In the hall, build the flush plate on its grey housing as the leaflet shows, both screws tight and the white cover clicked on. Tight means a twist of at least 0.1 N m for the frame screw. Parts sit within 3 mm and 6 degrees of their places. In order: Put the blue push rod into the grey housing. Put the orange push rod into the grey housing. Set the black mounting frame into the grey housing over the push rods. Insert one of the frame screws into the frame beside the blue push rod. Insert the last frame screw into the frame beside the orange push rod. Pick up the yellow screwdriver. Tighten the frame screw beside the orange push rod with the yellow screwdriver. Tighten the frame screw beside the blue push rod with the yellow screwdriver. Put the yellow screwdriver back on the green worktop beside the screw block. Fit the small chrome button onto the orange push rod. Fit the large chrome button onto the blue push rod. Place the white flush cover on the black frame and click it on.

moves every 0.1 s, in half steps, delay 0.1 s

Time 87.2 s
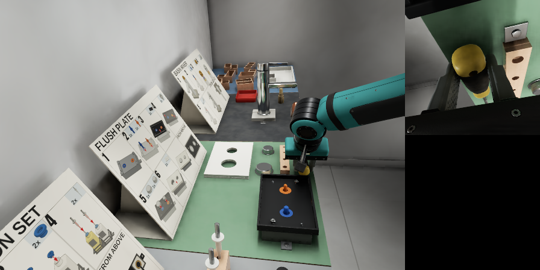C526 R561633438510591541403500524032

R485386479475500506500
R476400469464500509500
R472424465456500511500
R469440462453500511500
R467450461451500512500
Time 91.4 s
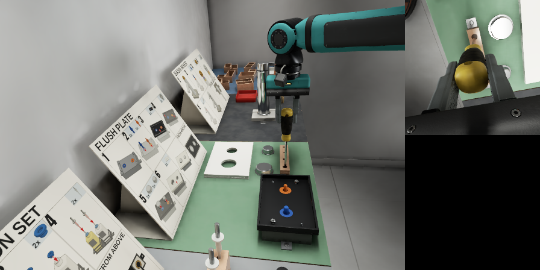C526 R548595442499600495403500524032

hold
hold
hold
R502494497
R502490492
R501470491
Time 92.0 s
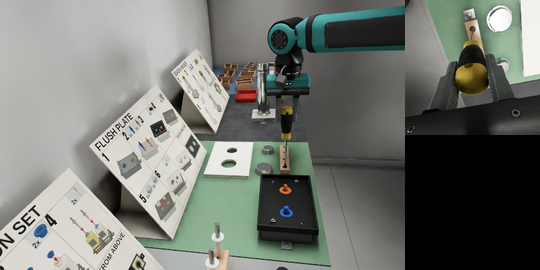C526 R549595444500600500403500524031

R500452488503496499500
R500440472500484500500
R500442453497470501500
R500450434497458501500
R500462427500452500500
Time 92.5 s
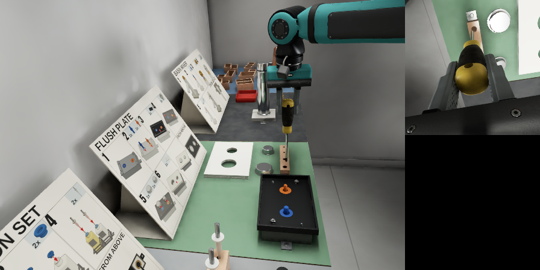C526 R549587440500600501401500517031

R500470423500450500500
R498474422500450500500
R500474423500450500500
R500476423500450500500
R500476423497450501500
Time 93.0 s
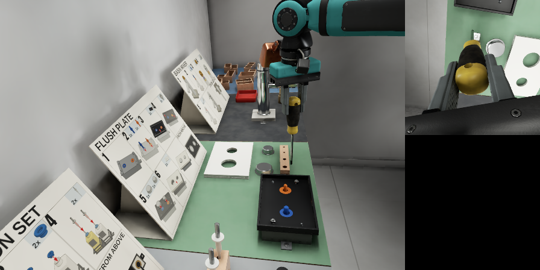C526 R548581425500600501402501482031

R500478427497452501500
R499490441497462501500
R501502456500466500500
R501508475500440500500
R503504488500406500500
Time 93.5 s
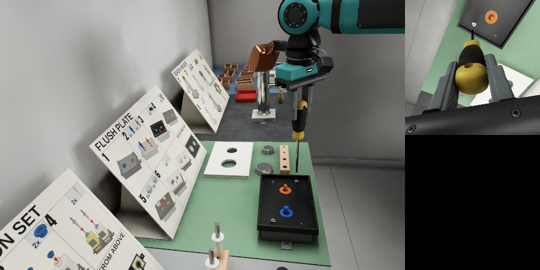C526 R547578412500600501412501452031

R503500495500378500500
R502496497500366500500
R502496497500362500500
R501496498498360499500
R503496499498360499500
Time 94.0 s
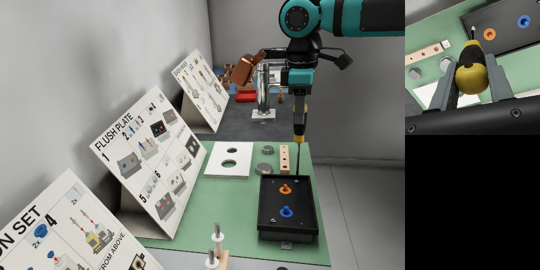C526 R547579411500600501473501404031

R503496499498360499500
R503496499498360499500
R504498498500360500500
R501498498500360500500
R501498498498360499500
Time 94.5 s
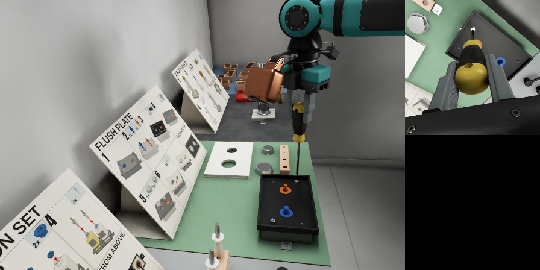C526 R547579411500600501567501426031

R501496498499360497500
R503496499499360497500
R504496498501360498500
R504496498501368498500
R504496498501404498500
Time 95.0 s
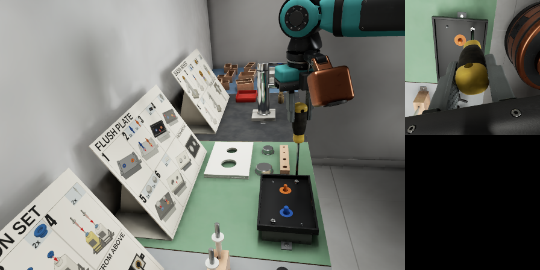C526 R547579411500600501599500516031

R501498498
R501498498500480500500
hold
hold
hold
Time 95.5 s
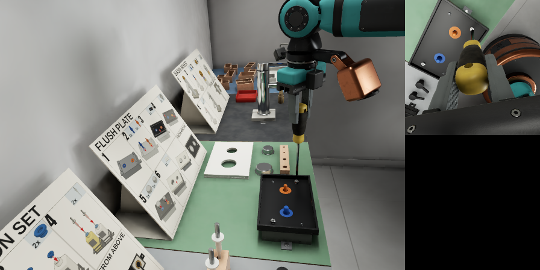C526 R547579411500600501583499556031

R504508498500498500500
R504518498497496501500
R504526498
R503524499
hold
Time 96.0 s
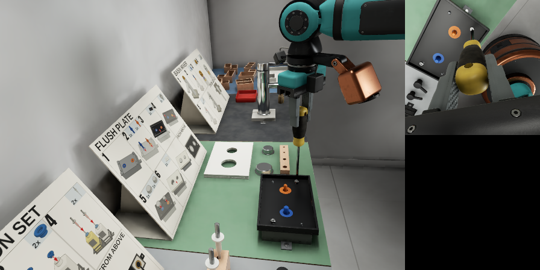C526 R548581410500600500582500557031

hold
hold
hold
R501504498501544498500
R502504497501590498500
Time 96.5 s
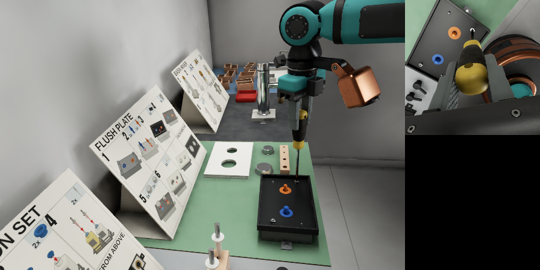C526 R548584411500600499582501557031

R502504497501626498500
R504504498500638500500
R503504499500642500500
R504504498500642500500
R502504501498644499500
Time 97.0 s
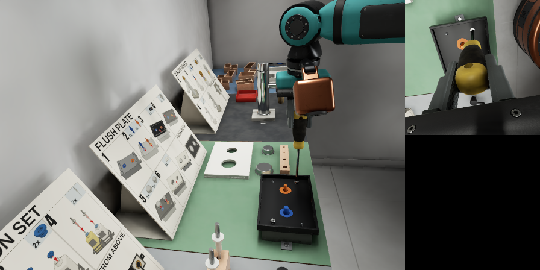C526 R547584410500600500596500473031

R504502498500642500500
R504502498500644500500
R502502497501642498500
R504502498500644500500
R504502500498642499500
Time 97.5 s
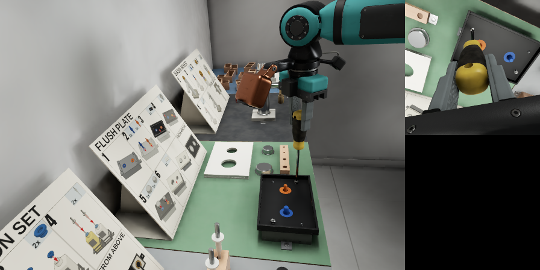C526 R547584410499600500528500404031

R504502500498644499500
R501500498499642497500
R501500498499644497500
R501500498499642497500
R507500497500644500500
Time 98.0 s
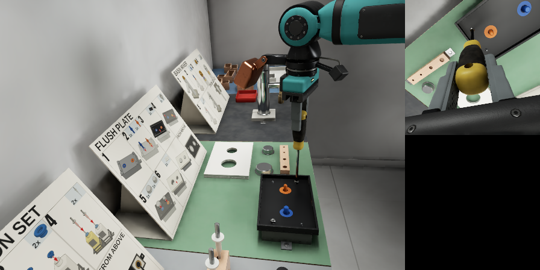C526 R547584411500600500442499419031

R502500497501642498500
R502500497501644498500
R501500498499642497500
R503500499498644499500
R503500499498642499500
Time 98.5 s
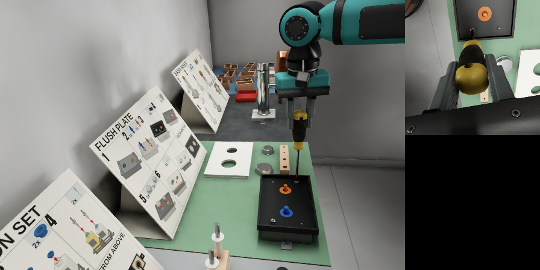C526 R547584411500600500401500517031

R503500499498644499500
R503500499498642499500
R503500499498642499500
R505500496500642500500
R505500496500644500500
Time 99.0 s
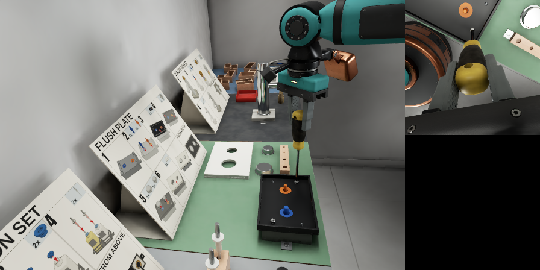C526 R548584411499600500462500592031

R503500499498636499500
R503500499498598499500
R503500499498554499500
hold
hold
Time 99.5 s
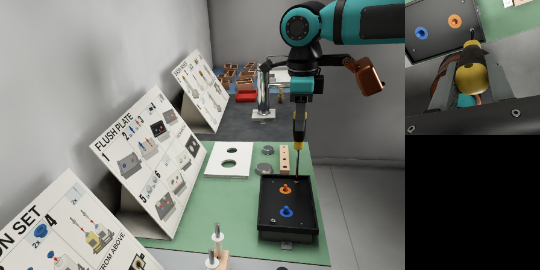C526 R548584411499600500532500595031

hold
hold
R501492498
R498486499499494497500
R499486497501454498500
R501488498500410500500
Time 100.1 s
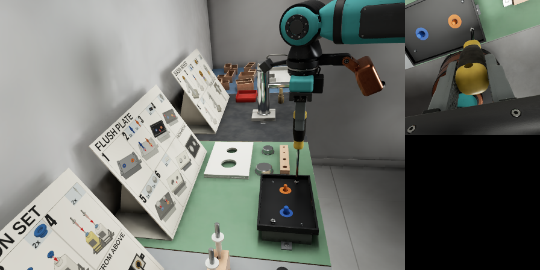C526 R547583411500600500532500595031

R501494498500376500500
R501496498500362500500
R503498499502358501500
R502496497502356501500
R504496500501354503500
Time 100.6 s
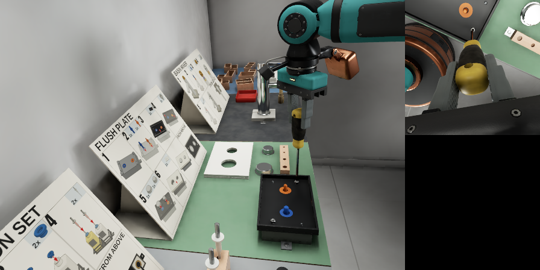C526 R547583411500600499447501585031

R502496497502354501500
R503496499501354503500
R500496496502356501500
R503496499499356502500
R501496498500356500500
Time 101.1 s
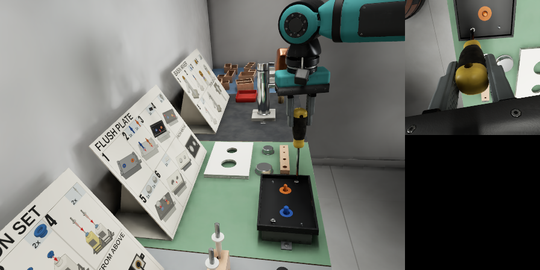C526 R547583411500600500400500508031

R503498499499356502500
R504496498501356503500
R503496499499354502500
R503496499499354502500
R502498497500354500500
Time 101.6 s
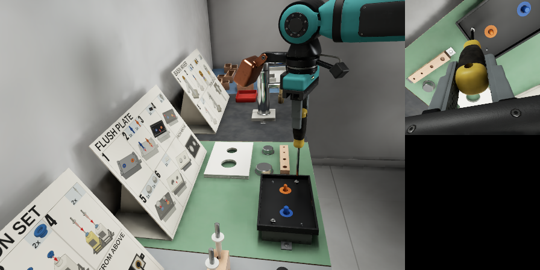C526 R547582411500600500451500413031

R500498496500356500500
R502496497500356500500
R502496497500356500500
R505496499499356502500
R501496498498354499500
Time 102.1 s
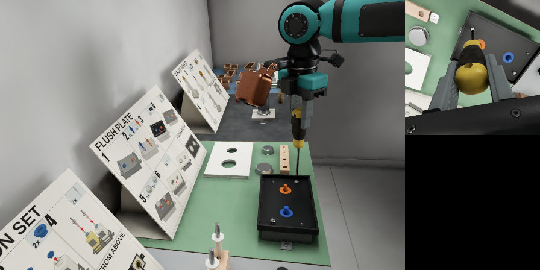C526 R547583410500600501541500409031

R503496499498354499500
R504500500500362500500
R504506498500402500500
R504510498500454500500
R500510496501526498500
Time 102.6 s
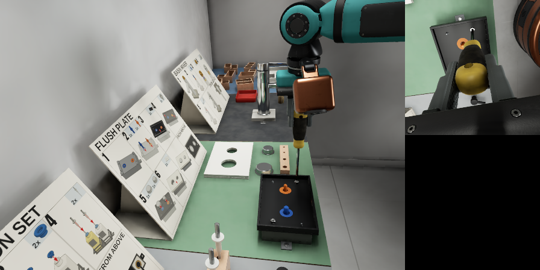C526 R548583410499600500598501483031

R503506499500586500500
R502504501498624499500
R502502501498640499500
R503502499498644499500
R502502497501646498500
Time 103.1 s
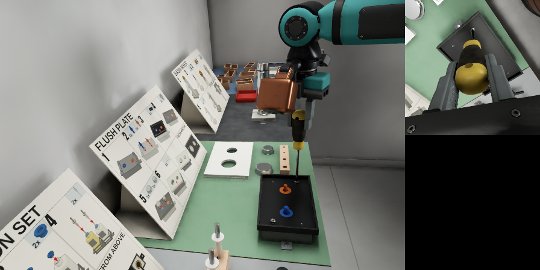C526 R547584411500600499578500437031

R502502497501646498500
R502502497501648498500
R504502498500648500500
R504502498500648500500
R504502498500646500500
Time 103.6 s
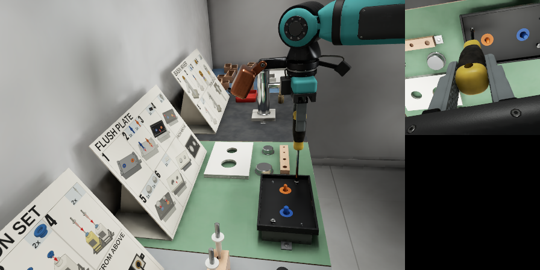C526 R547584411500600500475500403031

R503502499498646499500
R503502499498646499500
R503500499498646499500
R503500499498646499500
R499500497499648497500
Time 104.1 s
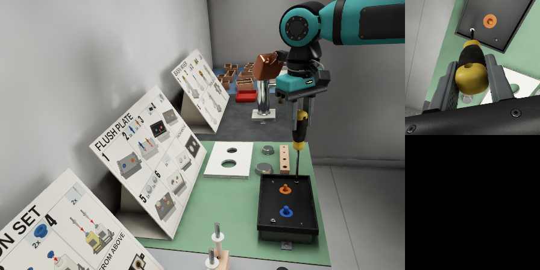C526 R547584411499600500408499462031

R499500497499648497500
R500500496501648498500
R504500498500646500500
R504500498500646500500
R502500497500646500500
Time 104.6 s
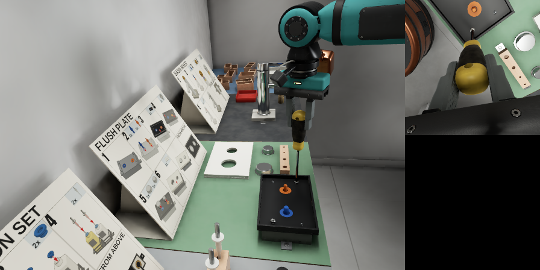C526 R547584411500600500427500568031

R501500498498646499500
R502500497500646500500
R505500499499640502500
R502500497500602500500
R501500498
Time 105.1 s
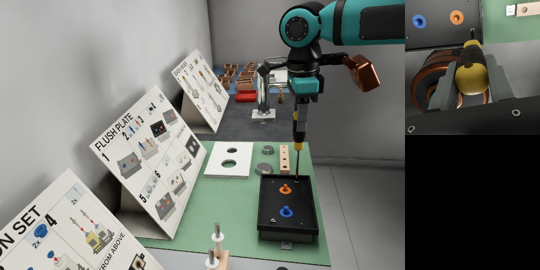C526 R548584410500600500519500598031

R500500500498522499500
R502500501
hold
hold
R503492499
R501486498500492500500
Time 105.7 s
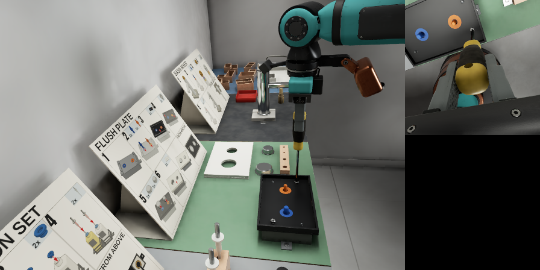C526 R547584411500600500534500594031

R501486498500454500500
R505488496502410501500
R505494496502376501500
R504496498502362501500
R503496499502356501500
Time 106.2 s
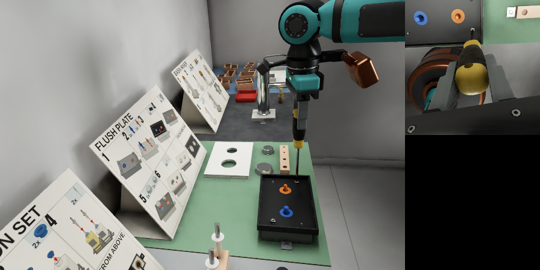C526 R548583410500600500495500600031

R500496500500356500500
R502496497502356501500
R502496497502356501500
R502496497502354501500
R500496500500354500500
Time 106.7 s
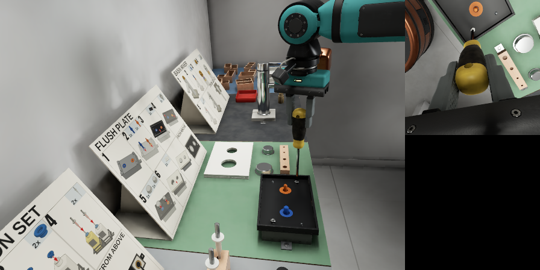C526 R547583410500600500412500548031

R502498501499356502500
R502498501499356502500
R503496499499356502500
R504496498501354503500
R501496498499354502500
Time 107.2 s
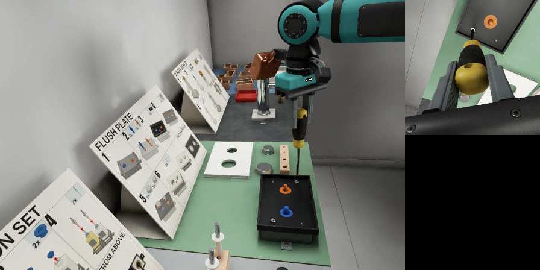C526 R547583411501600500414500449031

R504498498499356502500
R502498497500356500500
R502498497500356500500
R502496497500354500500
R505496499499354502500
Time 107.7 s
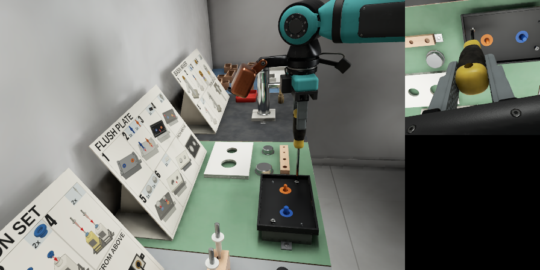C526 R547583410500600500500500400031

R505496499499356502500
R504496498500356500500
R503496499500356500500
R500498496501362498500
R502506501498400499500
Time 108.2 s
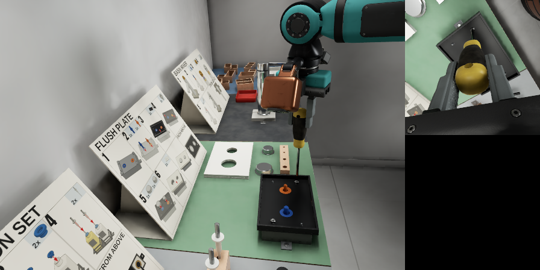C526 R548583410499600500586501449031

R500512496501452498500
R503512499500526500500
R504504498500586500500
R502504501498624499500
R503502499498640499500
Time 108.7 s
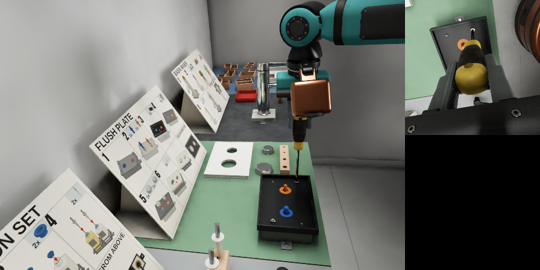C526 R547584410499600500596501471031

R500502500499646497500
R502502497501648498500
R504502498500648500500
R504502498500646500500
R504502498500646500500
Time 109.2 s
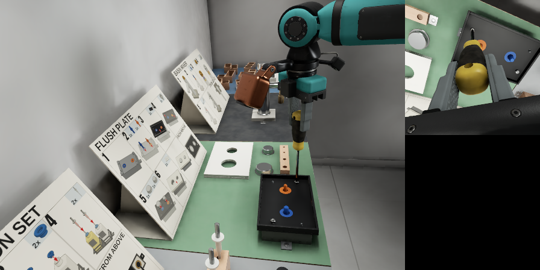C526 R547584411500600500526500404031

R503502499498646499500
R501502498499648497500
R503502499498648499500
R502502497501648498500
R505500496500646500500
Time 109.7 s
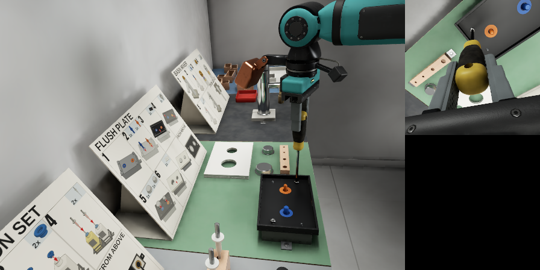C526 R547584411500600500438499421031

R500500496501646498500
R503500499498646499500
R503500499498648499500
R503500499498648499500
R505500496500648500500
